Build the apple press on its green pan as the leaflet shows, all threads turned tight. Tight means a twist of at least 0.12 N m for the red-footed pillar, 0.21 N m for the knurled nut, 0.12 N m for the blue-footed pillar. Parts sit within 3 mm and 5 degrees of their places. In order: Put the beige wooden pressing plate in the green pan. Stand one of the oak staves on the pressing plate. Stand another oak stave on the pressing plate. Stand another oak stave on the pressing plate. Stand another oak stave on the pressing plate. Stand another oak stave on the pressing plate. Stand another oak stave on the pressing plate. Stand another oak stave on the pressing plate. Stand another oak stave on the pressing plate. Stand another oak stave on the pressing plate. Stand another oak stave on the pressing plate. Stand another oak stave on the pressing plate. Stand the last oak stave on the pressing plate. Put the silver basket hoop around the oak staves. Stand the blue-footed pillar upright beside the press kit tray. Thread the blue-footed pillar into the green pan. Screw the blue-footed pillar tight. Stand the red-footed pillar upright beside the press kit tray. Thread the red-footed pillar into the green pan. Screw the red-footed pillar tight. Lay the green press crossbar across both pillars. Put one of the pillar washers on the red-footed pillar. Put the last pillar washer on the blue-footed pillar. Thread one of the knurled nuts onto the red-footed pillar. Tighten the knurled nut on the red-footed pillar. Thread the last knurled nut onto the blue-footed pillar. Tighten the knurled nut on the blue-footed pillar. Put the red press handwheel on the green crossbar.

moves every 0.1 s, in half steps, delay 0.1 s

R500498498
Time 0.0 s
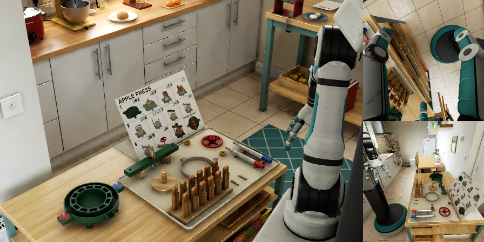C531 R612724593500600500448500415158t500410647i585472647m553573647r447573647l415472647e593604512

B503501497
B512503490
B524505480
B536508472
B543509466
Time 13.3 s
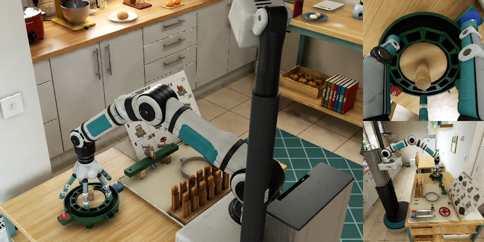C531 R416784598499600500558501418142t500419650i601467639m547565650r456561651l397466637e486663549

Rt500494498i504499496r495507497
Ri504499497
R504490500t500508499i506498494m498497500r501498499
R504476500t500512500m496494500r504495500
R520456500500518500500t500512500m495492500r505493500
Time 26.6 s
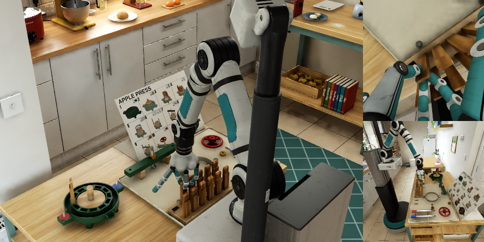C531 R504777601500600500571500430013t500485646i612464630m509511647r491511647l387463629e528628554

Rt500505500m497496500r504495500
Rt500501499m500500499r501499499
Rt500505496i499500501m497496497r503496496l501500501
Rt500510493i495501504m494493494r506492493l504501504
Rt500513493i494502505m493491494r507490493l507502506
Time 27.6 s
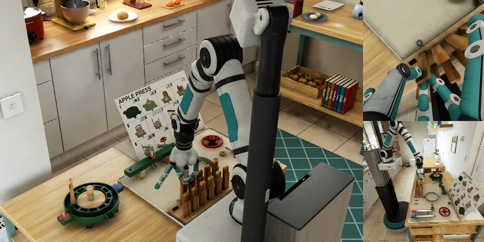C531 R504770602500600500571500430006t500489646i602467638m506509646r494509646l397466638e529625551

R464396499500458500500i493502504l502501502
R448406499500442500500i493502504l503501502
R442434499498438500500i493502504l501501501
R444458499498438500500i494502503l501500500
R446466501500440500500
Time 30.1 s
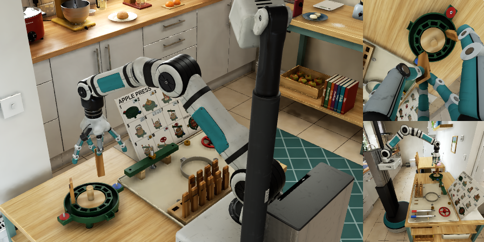C531 R425740602500600500455500589006t500489646i590471645m506509646r494509646l410471645e501638544

R434522500500432502500
R418538498500416502500
R416556500502414502500
R430572500502430502500
R456570500500454502500
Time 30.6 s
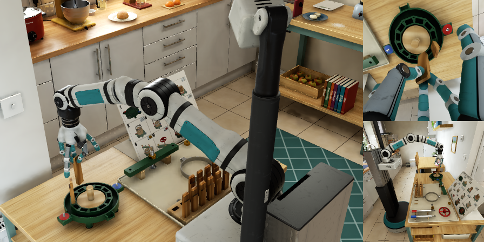C531 R404751602500600500408500539006t500489646i590471645m506509646r494509646l410471645e487657547

R482554500500478502500
R500530500
R504510500
R504500500
hold
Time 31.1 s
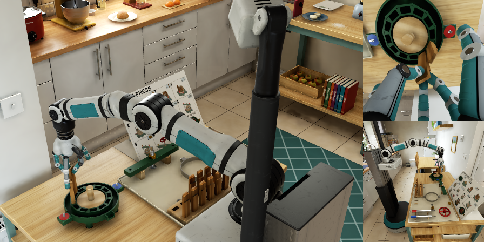C531 R400761602500600500403500524006t500489646i590471645m506509646r494509646l410471645e482670549

hold
hold
hold
R506496501
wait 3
R504502498500498502500
R506508499500496502500
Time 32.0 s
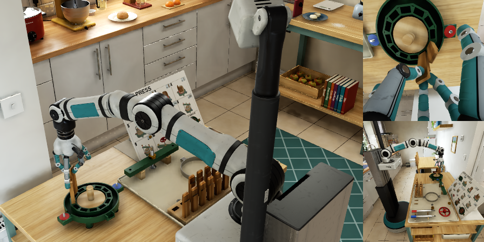C531 R400761602500600500403500525006t500489646i590471645m506509646r494509646l410471645e483670549

R506510499
R504512500
R504520500
R504528500t500510494l501500500
R504524498
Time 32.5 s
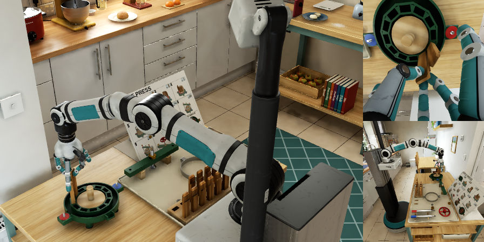C531 R400765602499600500403499523006t500489646i590471645m506509646r494509646l410471645e482671549

R502514498500500502500
R504506498
hold
hold
hold
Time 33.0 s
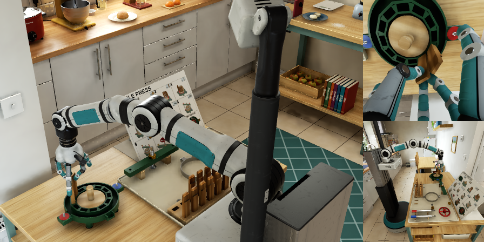C531 R400769602498600500403498523006t500489646i590471645m506509646r494509646l411471645e482672549

Rt500505497m497495497r504495496
Rt500499500m500499500r500499500
Rm500501500r500501500
Rm500501500r500501500
Rt500500499m501501500r499501500
Rt500499500m501501500r499501500
Rt500495500i502500499m503504500r497504500l498499499
Rt500494500i511496494m503505500r497505500l488496494
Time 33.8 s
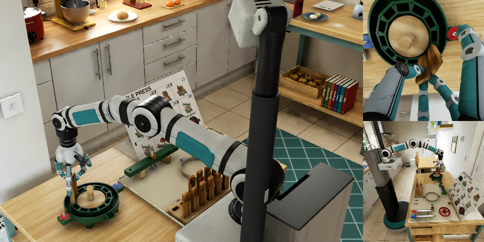C531 R400770602498600500403499523011t500486646i590471645m508511647r492511647l411471645e482673549

Rt500496500i513496492l484495491
Ri513496492l485495490
R504488500i512496491r499501500l489496492
R504472500i509497493l491497493
R516448497500512500500i507498494l494498495
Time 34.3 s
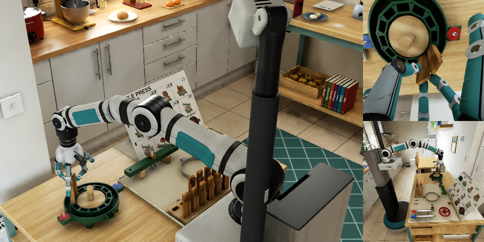C531 R400769602498600500403499523022t500481646i606466635m511515647r489515647l394465635e482672549

R537424493500532500500l497499497
R561416490500554500500
R584426486498574500500
R602442483498592498500l497499497
R614456482498606498500l497499497
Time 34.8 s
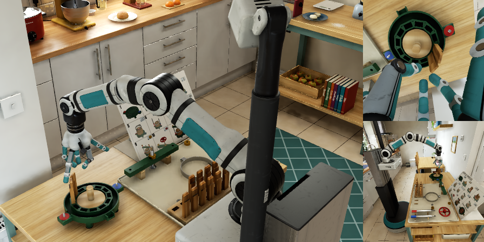C531 R412752600498600500418498557022t500481646i612464630m511516647r489515647l389464631e491650546

R608468482498602500500
R590480486498582500500
R571488489498568498500
R565490490498562498500
R565492490498562498500
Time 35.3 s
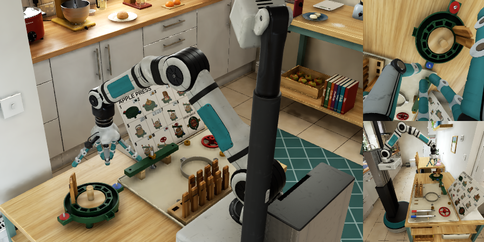C531 R437744596498600501488499599022t500481646i612464630m511516647r489515647l389464631e507630540

R567494490498562500500
R567496488498564500500
R567494488500564500500
R567496490500562498500
R565500490500562498500
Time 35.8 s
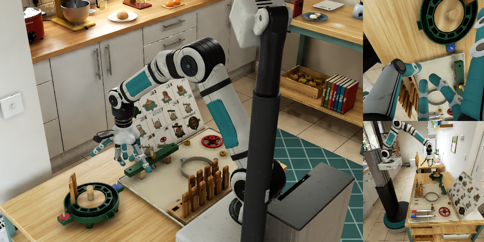C531 R454743593499600500545500589022t500481646i612464630m511516647r489515647l389464631e517622536

R565504488498564500500
R567504488498566500500
R567506490500566498500
R565508490500564498500
R565510488500564500500
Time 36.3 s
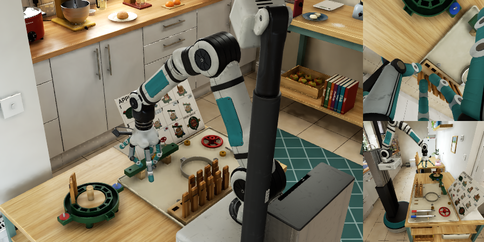C531 R472744590499600500588500547022t500481646i612464630m511516647r489515647l389464631e526617532

R567512488500566500500
R567514488500566500500
R563520490500566500500
R561524490500564498500
R563526490498564498500
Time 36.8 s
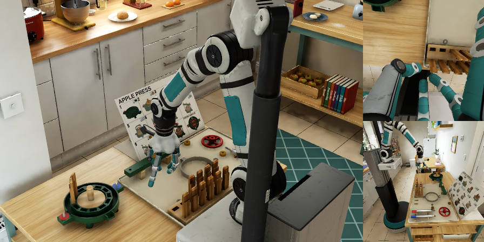C531 R489749587499600500599501487022t500481646i612464630m511516647r489515647l389464631e533613530

R565544488500568500500
R569574488500572500500
R557592489500558498500
R529588495500530498500
R508572499
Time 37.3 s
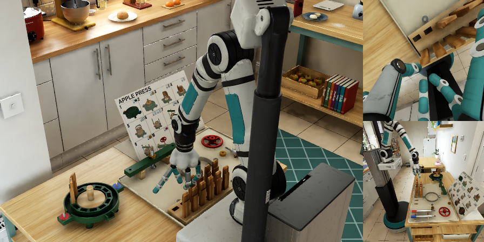C531 R505765584500600500574500433022t500481646i612464630m511516647r489515647l389464631e533616537

R502550500
R502528498
hold
R502500498
hold
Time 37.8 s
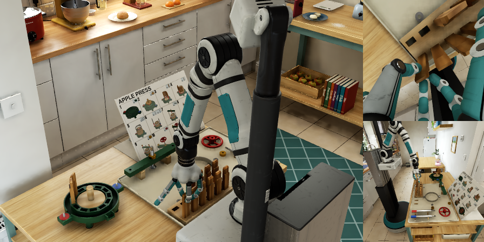C531 R506777584501600500572499430022t500481646i612464630m511516647r489515647l389464631e528622546

hold
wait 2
R500500498
hold
R500498500
hold
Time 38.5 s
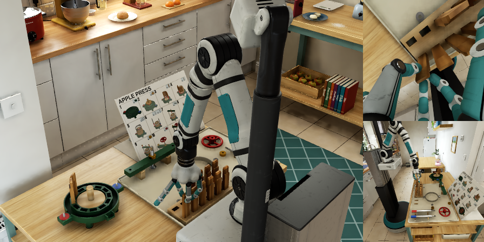C531 R506777584500600500572499430022t500481646i612464630m511516647r489515647l389464631e528623546

hold
Rt500501500m499498500r501498500l499500498
Rt500504500m497496500r503496500
Rm497496500r503496500
Rt500504501m497495500r503496500l497499497
Rt500504501m497495500r503495500
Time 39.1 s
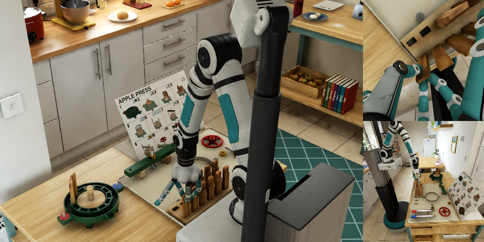C531 R506777584500600500572500430014t500485646i612464630m508512647r491512647l391465633e528622546

Rt500505500m497495500r503495500
Rt500506499m496495499r504495499
Rt500504498m498497498r503497498
Rt500509495i497501503m495494495r505494495l499499499
Rt500513492i494502505m493490492r508490492l502501502
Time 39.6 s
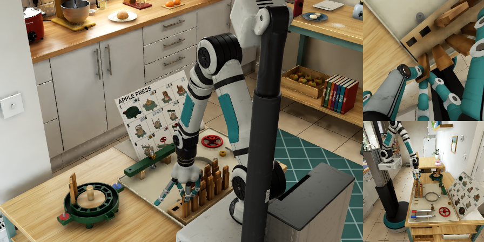C531 R506777584500600500572500430008t500487648i612464630m507509648r493509648l390465632e528622546

R502496498t500514491m492489492r508490492l505502504
R502484498i494502505r508489492l507502505
R502468498i494502505l506502505
R502442498i494502504l506502504
R498420500500496500500i494502504l506502504
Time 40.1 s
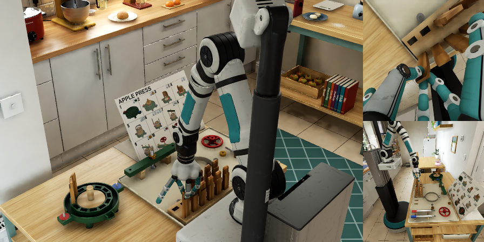C531 R506772584500600500572500430006t500489647i604467637m506508647r494508647l397467638e529621543

R475402506500474500500i493502504
R449394513500448500500i493502504l504501503
R420404521500422500500i493502504l504501502
R399422527498402500500i493502504l502501501
R385444530498390500500l499500499
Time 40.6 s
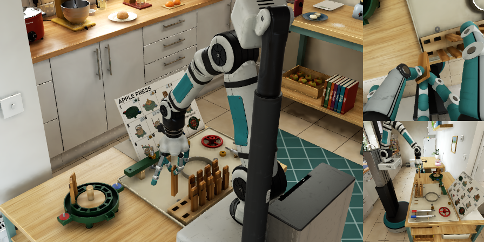C531 R492747587500600501595500469006t500489647i593470643m506508647r494508647l405469643e535612529

R379458531500386502500l501500500
R376470533500386502500
R376478533500386502500l503501502
R375488531500384502500m492489492l504501502
R375494531500386502500
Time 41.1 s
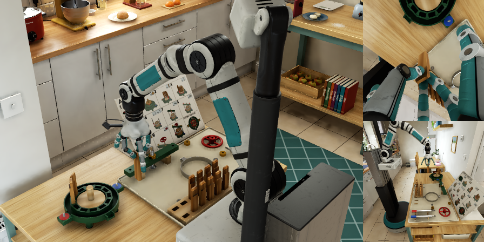C531 R459738596500600500573500568006t500489647i590471645m506508647r494508647l407470644e522619535

R374504533500388502500l501501500
R376512533500390502500l501501500
R383520529502396502500
R391526528502404502500
R403536525502414502500
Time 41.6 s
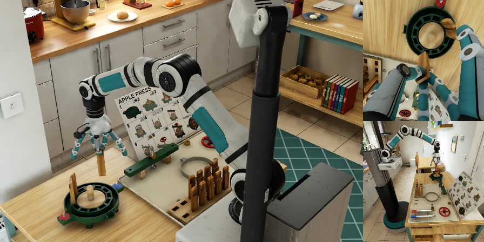C531 R425741604500600500481500598006t500489647i590471645m506508647r494508647l410471645e501638545

R413546524500424502500
R430560520500438502500
R448572515502452502500
R473562508502474504500
R492542503502492504500
